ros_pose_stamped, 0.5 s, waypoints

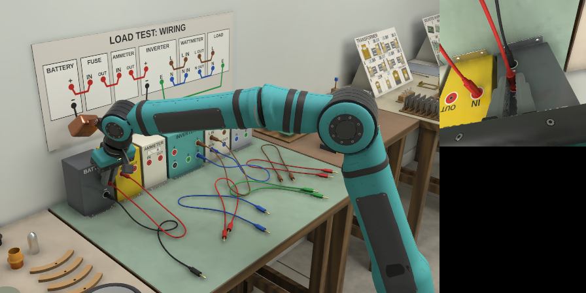R 910 82 99, 40 -13 -91, 30 95 0, 11. Camera 106 1005 742, 40 -82 -42, -90 -44 0
pose: {position: {x: 0.9099, y: 0.0816, z: 0.0987}, orientation: {x: 0.149, y: 0.965, z: -0.034, w: 0.213}}
gripper: {position: 0.0107}

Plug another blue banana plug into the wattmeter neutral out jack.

pose: {position: {x: 0.8921, y: 0.0864, z: 0.1154}, orientation: {x: 0.135, y: 0.964, z: -0.034, w: 0.225}}
gripper: {position: 0.0237}
